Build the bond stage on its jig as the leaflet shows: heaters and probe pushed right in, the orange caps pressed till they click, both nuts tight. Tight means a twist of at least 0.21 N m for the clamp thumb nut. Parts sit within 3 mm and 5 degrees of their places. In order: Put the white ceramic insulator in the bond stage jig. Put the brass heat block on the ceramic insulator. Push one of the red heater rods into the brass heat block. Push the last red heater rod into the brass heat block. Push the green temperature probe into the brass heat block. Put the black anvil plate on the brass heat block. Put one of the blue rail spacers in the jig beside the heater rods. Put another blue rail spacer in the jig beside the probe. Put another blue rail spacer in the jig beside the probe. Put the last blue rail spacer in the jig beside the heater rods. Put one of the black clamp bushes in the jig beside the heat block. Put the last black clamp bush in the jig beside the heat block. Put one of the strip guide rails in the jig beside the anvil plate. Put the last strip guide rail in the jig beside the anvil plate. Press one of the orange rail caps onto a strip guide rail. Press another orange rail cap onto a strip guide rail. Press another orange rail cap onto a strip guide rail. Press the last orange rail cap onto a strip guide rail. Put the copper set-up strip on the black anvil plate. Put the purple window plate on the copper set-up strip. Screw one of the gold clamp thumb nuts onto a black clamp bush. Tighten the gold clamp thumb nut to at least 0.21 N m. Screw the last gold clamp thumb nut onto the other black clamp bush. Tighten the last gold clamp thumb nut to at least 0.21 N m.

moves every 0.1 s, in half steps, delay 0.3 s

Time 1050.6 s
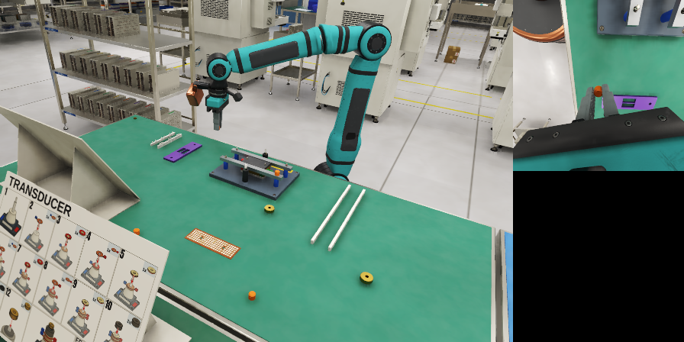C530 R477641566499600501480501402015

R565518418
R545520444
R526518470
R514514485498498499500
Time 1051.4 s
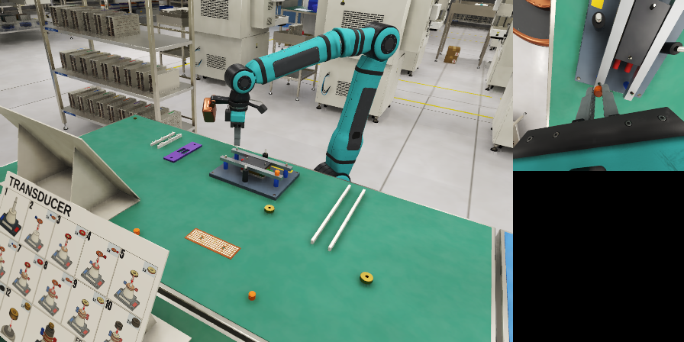C530 R493644545500600500500500400015

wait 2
R502502501
R502504501
R502510501
R501512503
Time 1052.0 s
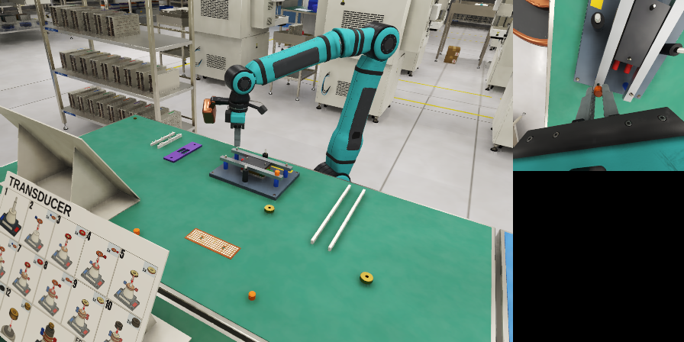C530 R493645544500600500500500400015

R501514503
R501514503
R502514501
R502514501
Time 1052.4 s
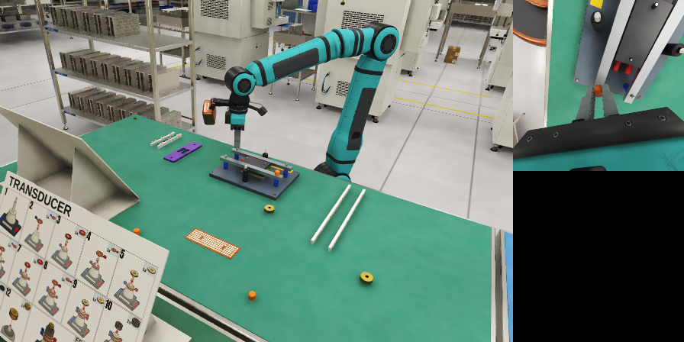C530 R493647545500600500500500400015

R502514501
R502514501
R502510501
hold
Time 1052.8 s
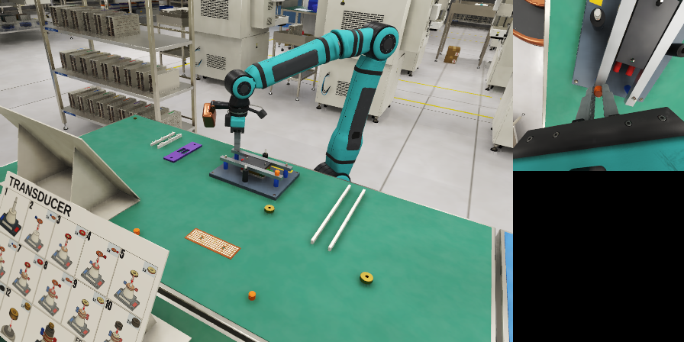C530 R493649545500600500500500400015

R501504503
R501498503
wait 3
R501498503500500500514
hold
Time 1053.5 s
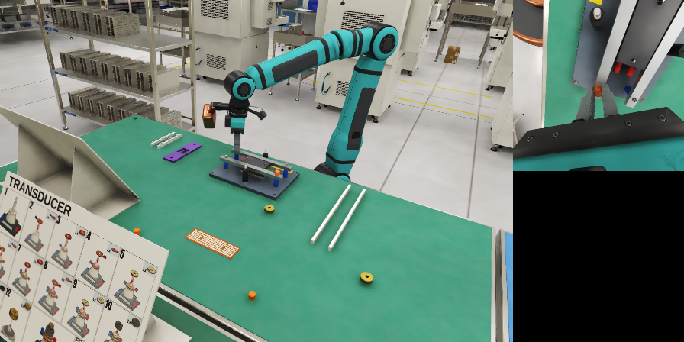C530 R493649544500600500500500400015

hold
hold
R502496501
R502482501
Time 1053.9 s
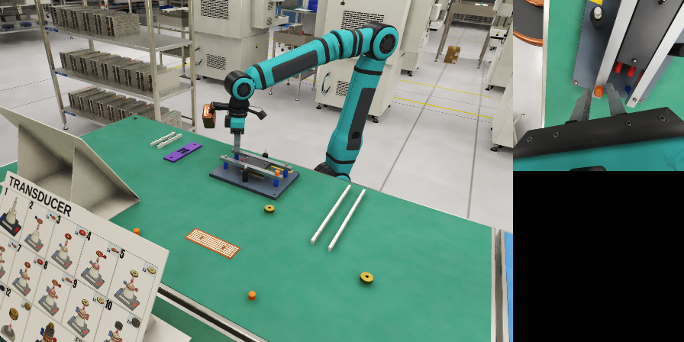C530 R493649545500600500500500400029

R501468498
R493464474
R482470442500496500500
R468480411500494500500
R459484388500492500500
R458484378500492500500
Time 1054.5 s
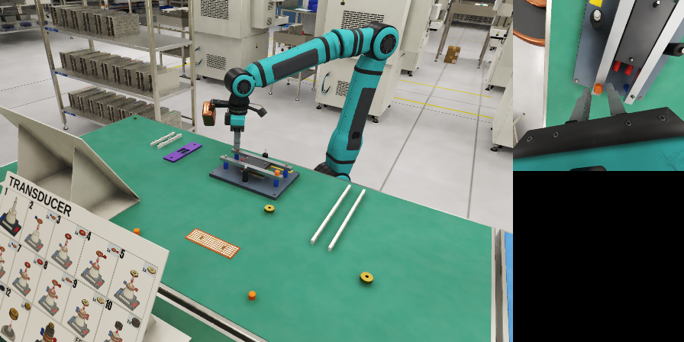C530 R492646543500600500500500400029

R456484373499492502500
R455486370497490501500
R455486370497490501500
R455486370498490499500
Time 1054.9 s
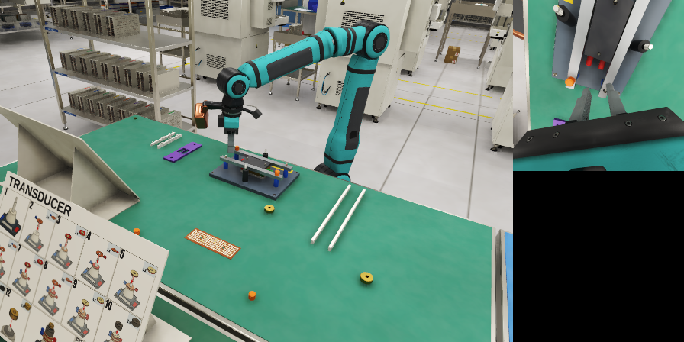C530 R486643527500600501504501400029

R457486371498492499500
R458486370498492499500
R456486369497492501500
R456484369499492502500
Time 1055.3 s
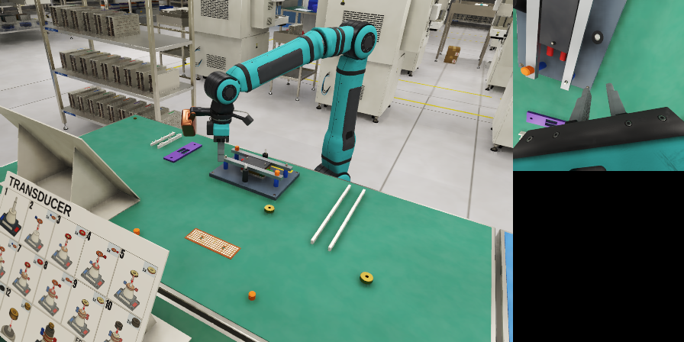C530 R479641507500600501509501400029

R455484370499490502500
R455484370500490500500
R455486370498490499500
R455486370498492499500
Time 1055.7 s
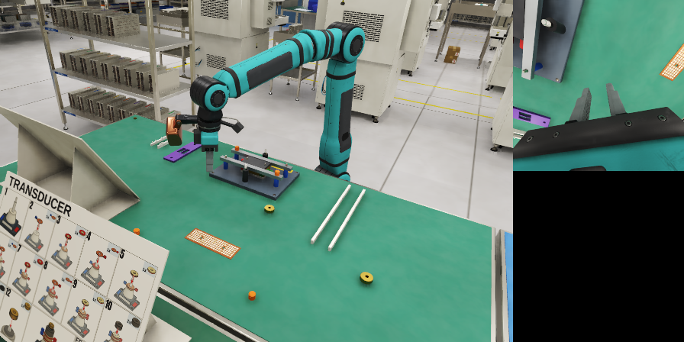C530 R472640487500600500513500401029

R457486371498492499500
R455488370497492501500
R451490373499490502500
R439500380499486502500
